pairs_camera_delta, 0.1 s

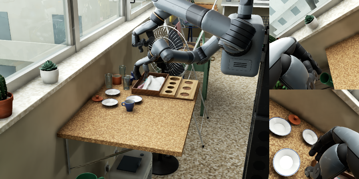R 36 -66 1837, -2 91 41, -89 -20 40, 23, tips 17 27 124, 25 67 125, 6 66 125, -14 67 121. L 30 -171 1397, -1 92 39, 100 1 -2, 0, tips 23 -44 81, 23 -47 124, 6 -44 75, -13 -40 67. Base. Camera 794, 0 -92 -39

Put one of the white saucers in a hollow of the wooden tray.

R: position x=+5 y=+2 z=+0 rotation rx=-1.2 ry=+3.3 rz=+0.3 thumb thumb_x=+0 thumb_y=+0 thumb_z=+0 index index_x=+0 index_y=+0 index_z=+0 middle middle_x=+0 middle_y=+1 middle_z=+0 ring ring_x=+0 ring_y=+0 ring_z=+0 | L: position x=+0 y=+0 z=+0 thumb thumb_x=+0 thumb_y=+0 thumb_z=+0 index index_x=+0 index_y=+0 index_z=+0 middle middle_x=+0 middle_y=+0 middle_z=+1 ring ring_x=+0 ring_y=+1 ring_z=+1 | base forward=+0 left=+0 turn_left=+0.0
